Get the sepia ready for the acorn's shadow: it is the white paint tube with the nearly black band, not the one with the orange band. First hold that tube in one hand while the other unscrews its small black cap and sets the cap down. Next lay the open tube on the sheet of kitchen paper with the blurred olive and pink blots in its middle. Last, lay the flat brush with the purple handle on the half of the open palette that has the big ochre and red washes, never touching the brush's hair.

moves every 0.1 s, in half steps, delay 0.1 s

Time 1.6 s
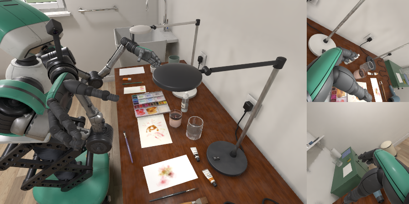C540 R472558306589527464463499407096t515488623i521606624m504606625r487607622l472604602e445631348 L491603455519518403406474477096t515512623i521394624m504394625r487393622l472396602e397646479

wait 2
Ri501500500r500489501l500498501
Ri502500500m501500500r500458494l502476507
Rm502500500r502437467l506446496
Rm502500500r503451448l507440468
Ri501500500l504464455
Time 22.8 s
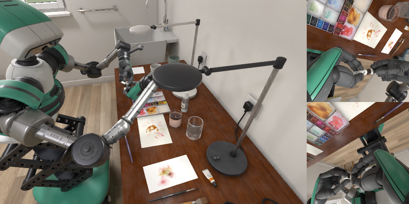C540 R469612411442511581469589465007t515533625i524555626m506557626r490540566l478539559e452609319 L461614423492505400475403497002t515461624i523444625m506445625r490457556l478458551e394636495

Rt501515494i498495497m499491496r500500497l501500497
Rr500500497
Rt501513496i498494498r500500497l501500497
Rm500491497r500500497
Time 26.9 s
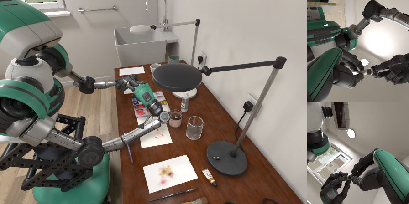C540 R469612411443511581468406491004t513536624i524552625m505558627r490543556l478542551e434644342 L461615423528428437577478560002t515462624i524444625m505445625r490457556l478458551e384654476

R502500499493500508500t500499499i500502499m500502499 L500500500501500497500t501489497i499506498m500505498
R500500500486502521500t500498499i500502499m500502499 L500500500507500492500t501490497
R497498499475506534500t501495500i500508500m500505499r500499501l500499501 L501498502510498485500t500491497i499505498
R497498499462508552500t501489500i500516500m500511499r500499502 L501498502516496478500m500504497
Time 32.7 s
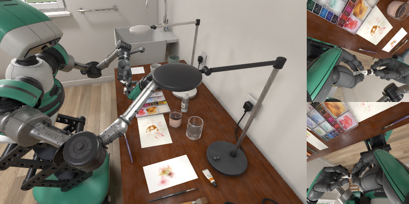C540 R469611410437506577487597481004t516537624i523555625m506556625r491541557l479541552e451602312 L461613422497498400493400502003t515463624i524444625m506445625r490457556l478458551e394636495

R499500498555494432500t499516494i499492497m499491496r499501499l500501499 L497502499486502516500
R499500498556494431500t500518493i498491496m499490495r500502499e455524438 L500502500484502517500
R499498498556494431500 L500502500484502517500
R499500498556496431500i498493497 L499502498485502519500
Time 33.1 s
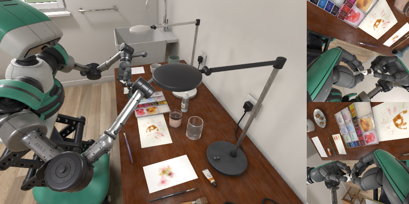C540 R469611410437507577535591520003t516537624i524554625m506557625r490542556l478542551e442607300 L460613422497487401506401513003t516463624i524444625m506445625r490457556l478458551e393638493

R499500498558496430500 L500500500485500519500
R497500499558494430500 L498502501484500517500
R498500501559494432500 L497502499484502517500
R501500502559494432500 L499502498484502517500
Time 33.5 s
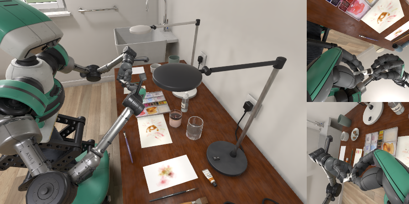C540 R469611410437508577571546553003t516537624i523554625m506557625r490543556l478542551e432616292 L460613422499476403520405524003t516463624i524444625m506445625r490457556l478458551e393641491

R503502501557494433500 L500502500484502517500
R500502500557494433500 L499502498484502517500
R500500500559494432500e465600578 L497502499485502519500
R502500499561494431500 L497502499485502519500t500492498m500502499
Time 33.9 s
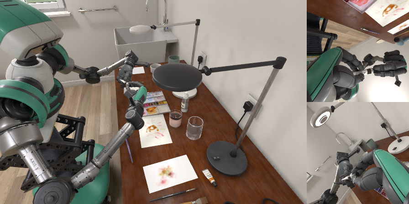C540 R469611410437509577575481563003t516537624i523554625m506557625r490543556l478542551e424635298 L460613422502465406533412534003t516463624i524444625m506445625r490457556l478458551e392643489

R502502499559494432500 L499502498484502517500
R502502499559494432500e501548604 L500504500484502517500
R502500499558494430500 L498502501484502517500
R503500501558492430500 L497502499484502517500
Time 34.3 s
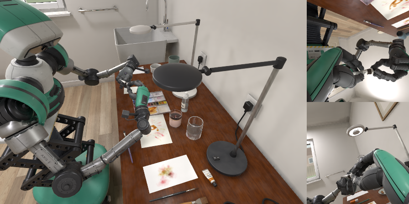C540 R469612410438508578547424545003t516537624i523554625m506557625r490543556l478542551e421650319 L460614422506455411545422543004t515463625i524444625m506444625r490457556l478458551e391645486

R500498500556492431500 L497502499486502516500
R498498501554492435500t499517494m500489495 L497500499486502516500
R500498500549492440500e545466560 L497500499488500516500
R501498502538494452500 L497502499489500513500
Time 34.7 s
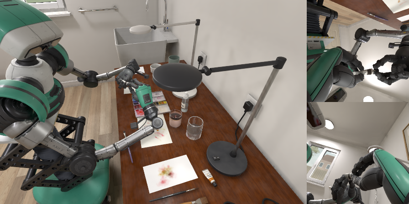C540 R469611410439507579499400508003t516537624i523554625m506557625r490543556l478542551e428649339 L460614422512447416555433550004t515463624i524444625m506444625r490457556l478458551e389648484

R500498500527496465500 L499500498491502509500
R499500498515496481500t500515494i499496498m499490495 L499500498
R503500496505498493500t500513495i499497499m499491495
R504498495
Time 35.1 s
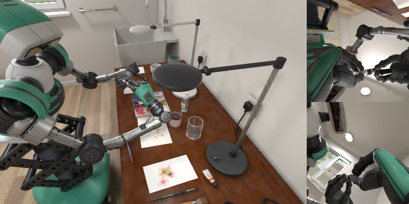C540 R470611410438506578473405486004t514537624i523554624m507557626r490543556l478542551e434644345 L460614422515443419560441553004t515463624i524444625m506444625r490457556l478458551e388649483

R505498493t500512496
Rm499491496
hold
hold
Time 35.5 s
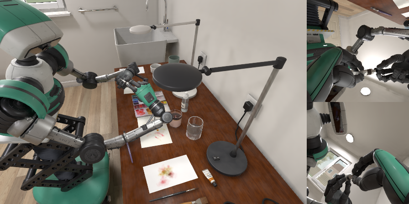C540 R471611409438506578472405486004t515537624i523555625m507557625r490543556l478542551e435643345 L460614422515443419560440553004t515463624i524444625m506444625r490457556l478458551e388649483

R510498488t500509497i500497499m499493497 Lt501493498
R518498474497500499500t500507498i500499500m500494498 Lt501494499i499504499l501500501
R519504472488508499500t500505499m500495498 Lr500500501l501501501
R510514476477516499500t500504499i500499500r500499501l501499501 Lt501495498m500502499r500501502l501501502
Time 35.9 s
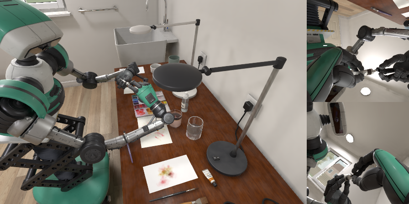C540 R472611407438507578472405486004t515537624i524555625m506557626r490543556l478542551e436642344 L460614422515443419560440553004t515463625i524444625m506444625r490457556l478458551e388649483

R492526489463522499500t500504499i500499500m500495498r500499502 L500498500505500493500i500503499
R479534502453530498500t500504499r500499503l501499502e463526422 L501498502512500484500r500501502
R472538508448534496500m500496498l500499502e458520413 L505496504520502474500m500501499l500500501
R471540509446534497500 L506494506524502464500t500495499i499503499
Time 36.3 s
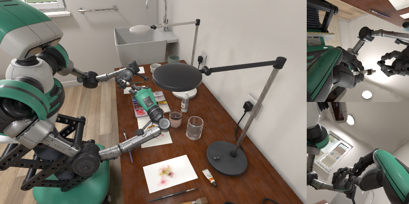C540 R472617404452529583471406516006t515536624i524555626m507557626r490542558l479541552e431646332 L460614422512446417557435551004t515463624i524444626m506444625r490458558l479459553e389648484

R472540511447534499500 L507494505528502460500
R473540512449534498500 L506494506530504459500
R473540512448534496500r500500501 L506494506532504458500r500500501l500501501
R474540514446534497500l501500501 L506494506532502458500e521476514
